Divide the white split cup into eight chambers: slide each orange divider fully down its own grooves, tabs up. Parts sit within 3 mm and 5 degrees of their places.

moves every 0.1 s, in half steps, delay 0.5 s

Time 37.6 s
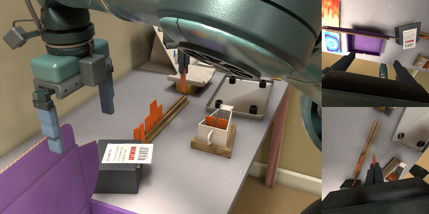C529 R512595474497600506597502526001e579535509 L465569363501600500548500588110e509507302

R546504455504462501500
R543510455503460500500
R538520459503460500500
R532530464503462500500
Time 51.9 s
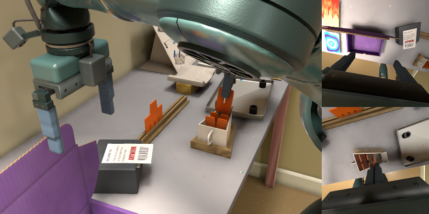C529 R538605456489599507547499588001e587540513 L465569363501600500548500588110e509507302

R495506504494500488500
R493508502496500489500
R495510504
R496510502498500496500
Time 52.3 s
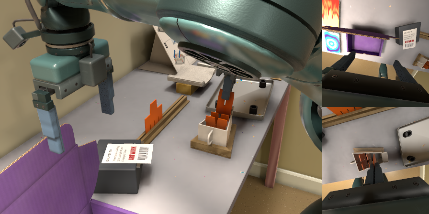C529 R538607456493600504547499588001e586541513 L465569363501600500548500588110e509507302

R499508502
hold
R500504500
hold
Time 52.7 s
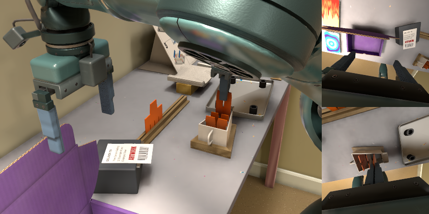C529 R536608457500600501547499588001e585542513 L465569363501600500548500588110e509507302

R500504500
R500512500
R500524500
R500534500
R500540500
R500542500
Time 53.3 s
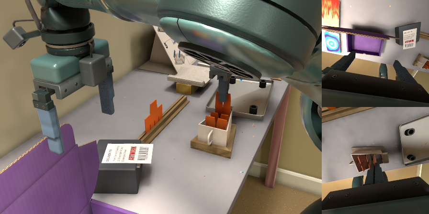C529 R536609457501600501547499588001e585542513 L465569363501600500548500588110e509507302

R500540500
R500534500
R500528500
R500522500
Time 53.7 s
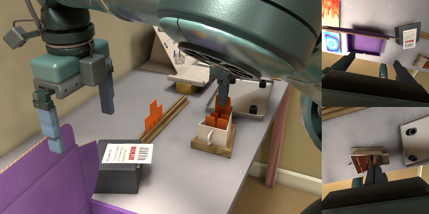C529 R536613457501600501547499588001e584545513 L465569363501600500548500588110e509507302

R500518500
hold
R500510500
hold
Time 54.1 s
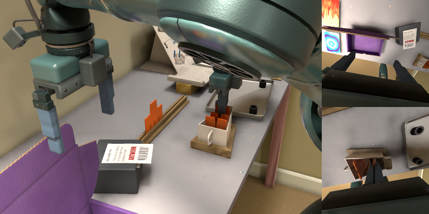C529 R536619457501600501547499588001e583548513 L465569363501600500548500588110e509507302

hold
R500500500
hold
hold
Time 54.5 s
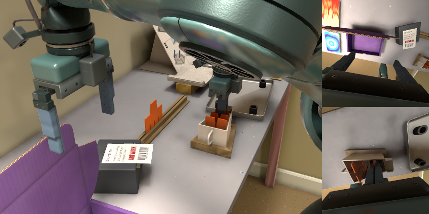C529 R536622457501600501547499588001e583549513 L465569363500600500548500588110e509507302

hold
R500500500500500500515
hold
hold
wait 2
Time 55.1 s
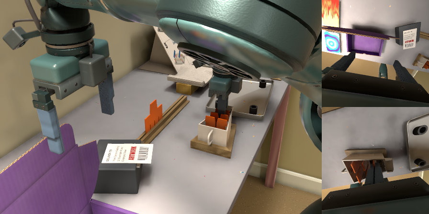C529 R536622457501600501547499588001e583549513 L465569363501600500548500588110e509507302

hold
R500492500500516500500
R500482500500532500500
R500472500500540500500
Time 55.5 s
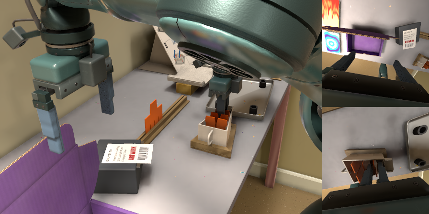C529 R536622457501600501547499588016e583549513 L465569363501600500548500588110e509507302

R500466500500540500500
R497464500500540503500
R493466500500540500513
R487466500500540500500
R481468498500538500500
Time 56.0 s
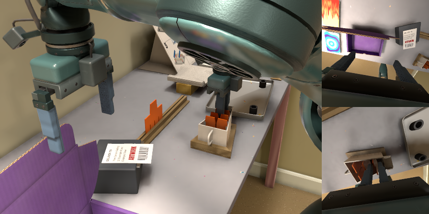C529 R536619457501600500559499581016e583549513 L465569363501600500548500588110e509507302

R477474498500538500500
R471478499500538500500
R468484499500540500500e478484486
R465488497500540500500
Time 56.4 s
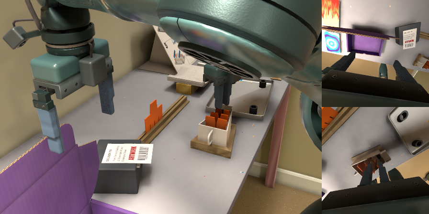C529 R535611457501600501582499558027e584545513 L465569363501600500548500588110e509507302

R465492497500540500500
R464494498499538502500
R464498498499538502500
R464500495500538500500
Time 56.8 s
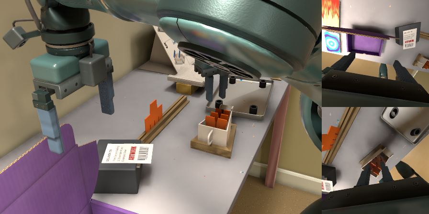C529 R529606457501600501595499533029e580542511 L465569363501600500548500588110e509508302

R464500495502540501500
R464500498502540501500
R464500498500538500500
R464500498500538500500
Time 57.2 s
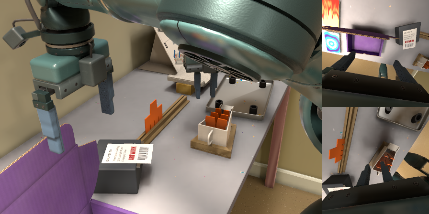C529 R523605456501600500600499508029e576541509 L465569363501600500548500588110e509508302

R467500498499540502500
R474500498499538502500
R486500499500524500500
hold
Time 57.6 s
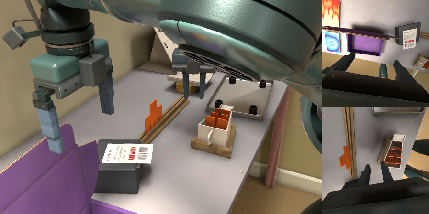C529 R514605456501600501597499476029e570542504 L465569363500600500548500588110e509508302

hold
R499500502
hold
R496500502
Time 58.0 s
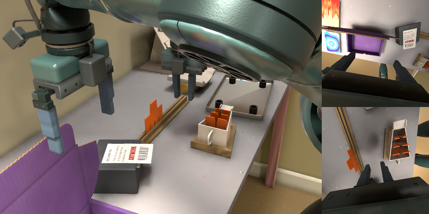C529 R509605455501600500588499453029e567542502 L465569363501600500548500588110e509508302

R484502508
R468502516
R447504528
R432508534
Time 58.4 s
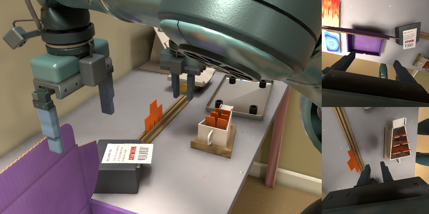C529 R509605455501600500588499453029e566542502 L465569363501600500548500588110e509508302

R427514538
R433522537
R451534526
R471544516500500503487
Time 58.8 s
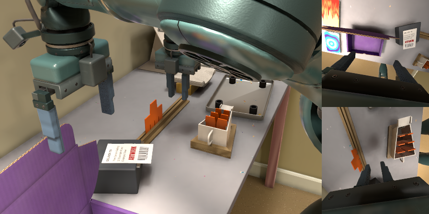C529 R502606459501600500588499453029e564543500 L465569363501600500548500588110e509508302

R488540506
R496530502
R500516500
hold
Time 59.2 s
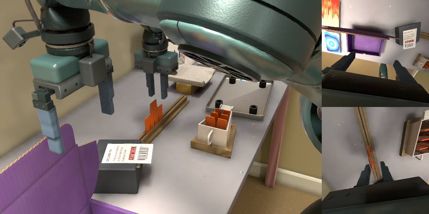C529 R490609465502600500588499453029e559545495 L465569363501600500548500588110e509508302

hold
R500500500500500500483
hold
hold
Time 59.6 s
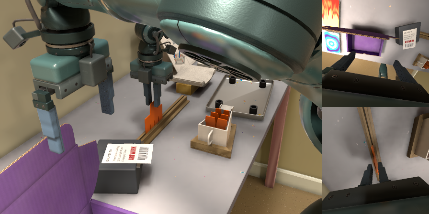C529 R487617466501600500588500453016e557550493 L465569363501600500548500588110e509508302

hold
hold
hold
R500480500
R500458500e498470499
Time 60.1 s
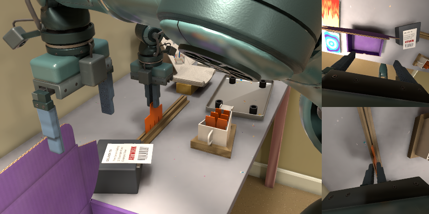C529 R487617467500600501588500453002e557550493 L465569363501600500548500588110e509508302

R503428500e500456500
R510408497503500500500
R523400492504500498500
R542406487
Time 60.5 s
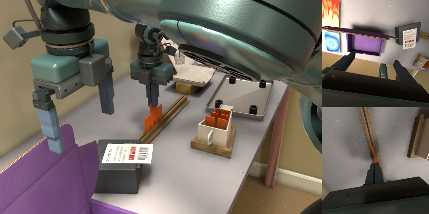C529 R488616466501600500588500453001e557550493 L465569363501600500548500588110e509508302

R567428477501500498500
R587454473501500498500
R599478467504500498500
R605494466
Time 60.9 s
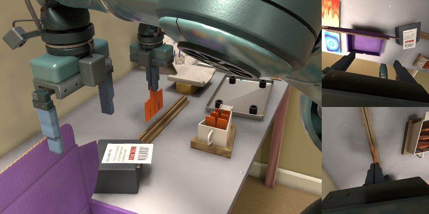C529 R489601466501600502588500453001e558542494 L465569363501600500548500588110e509507302

R605502466502500497500
R602506466
R587512470502500497500e531492518
R571518475e522494511
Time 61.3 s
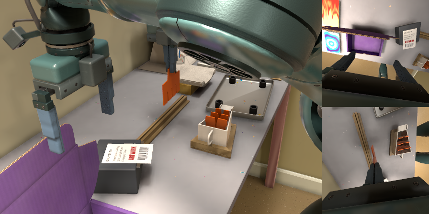C529 R506587460502600504588500453001e567533501 L465569363501600500548500588110e509507302

R546524485
R526524492501500498500
R510516497
hold
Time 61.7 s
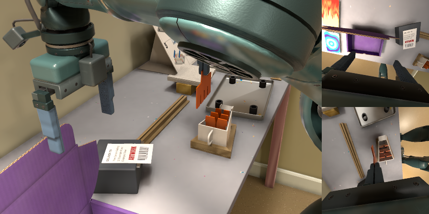C529 R527588454503600506588500453001e576532506 L465569363501600500548500588110e509507302

hold
hold
R498504499
R498508499
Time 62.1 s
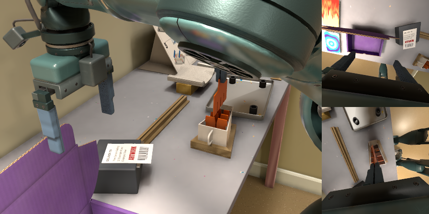C529 R533592452503600507588500453001e577532507 L465569363501600500548500588110e509507302

R498510499
R498512499
R500512497
R500512497
R500512497
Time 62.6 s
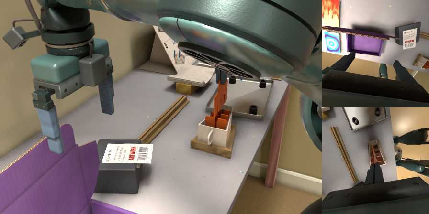C529 R533593451504600507588500453001e577533507 L465569363501600500548500588110e509507302

R498512499
R498512499
R498510499
R500508497
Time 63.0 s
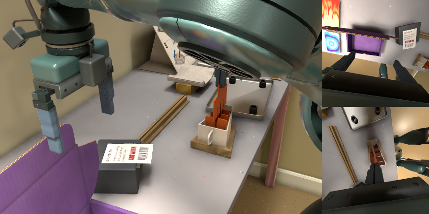C529 R533595451504600507588500453001e576534507 L465569363501600500548500588110e509507302

R500506497
R498506496
R497508498
R500508500496500502500
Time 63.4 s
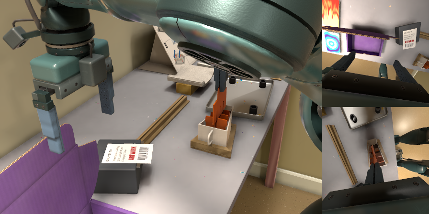C529 R533598451504600507588500453001e575535507 L465569363501600500548500588110e509507302

R502508504492500504500
R504508505492500504500
R502508504492500504500
R500512503493500502500
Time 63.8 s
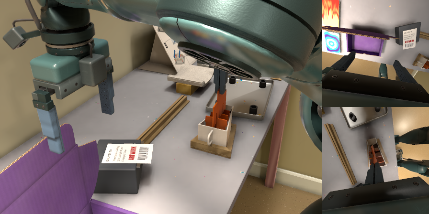C529 R533599450504600507588500453001e575536507 L465569363501600500548500588110e509507302

R502514501
R500512500
hold
hold
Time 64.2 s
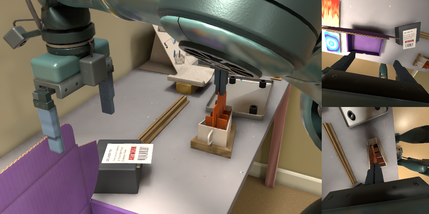C529 R533601451501600503588500453001e578538509 L465569363501600500548500588110e509507302

R500508500
R500518500
R500528500
R500540500
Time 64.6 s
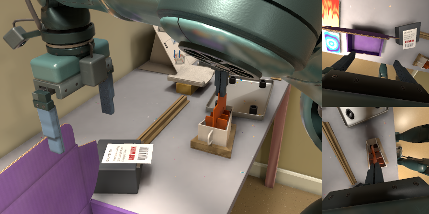C529 R533602451501600501588500453001e579539510 L465569363501600500548500588110e509507302

R500544500
R500546500
R500542500
R500538500
R500532500
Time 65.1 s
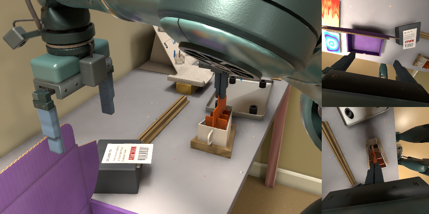C529 R533604451501600501588500453001e579540510 L465569363501600500548500588110e509507302

R500526500
R500520500
R500514500
hold
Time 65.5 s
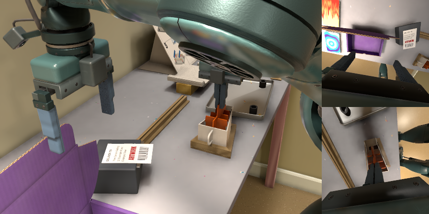C529 R533612451501600501588500453001e578545510 L465569363501600500548500588110e509507302

hold
R499500502
hold
hold
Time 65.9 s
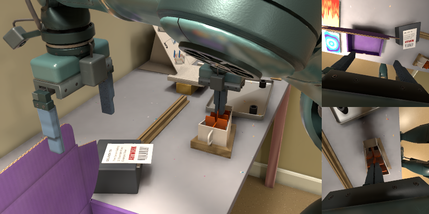C529 R534615451501600501588500453001e578546510 L465569363500600500548500588110e509507302

hold
R498500499500500500515
hold
hold
hold
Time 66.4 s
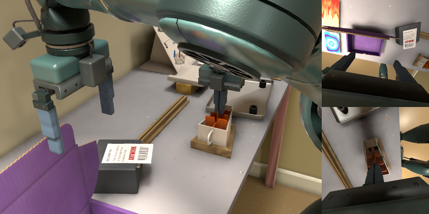C529 R533615452501600500588499453001e578546510 L465569363501600500548500588110e509508302

hold
hold
R500490500
R501476498500500500540
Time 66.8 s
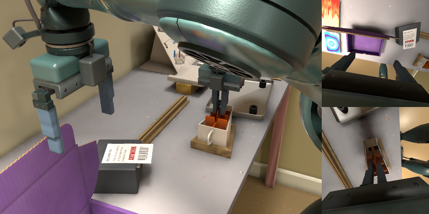C529 R533615451501600500588499453016e578546510 L465569363501600500548500588110e509507302

R503450500500500500540
R502428501500500500540
R500424500500500500537
R501434498500500500500
R501452498
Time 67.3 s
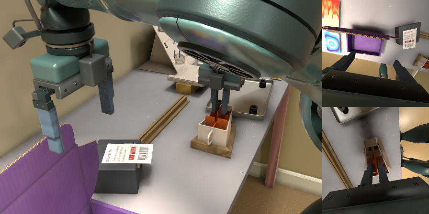C529 R533613451501600500588499453020e578545510 L465569363501600500548500588110e509507302

R500468500
R500484500
hold
hold
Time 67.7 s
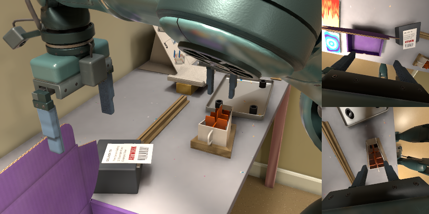C529 R533599451501600500588500453056e580538510 L465569363501600500548500588110e509507302

hold
hold
hold
hold
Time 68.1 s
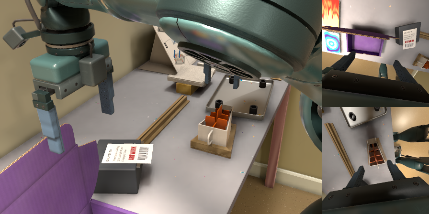C529 R534594451501600500588500453066e580536510 L465569363501600500548500588110e509507302

hold
hold
hold
hold
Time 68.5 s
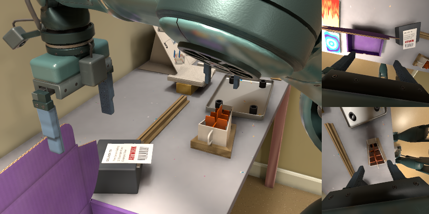C529 R534594451501600500588500453066e580536510 L465569363501600500548500588110e509507302

hold
hold
hold
hold
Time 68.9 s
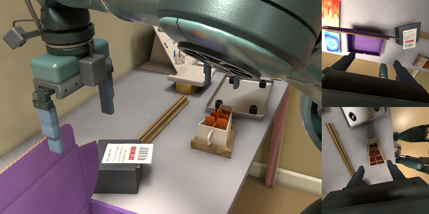C529 R534594451501600500588499453066e580536510 L465569363501600500548500588110e509507302

done
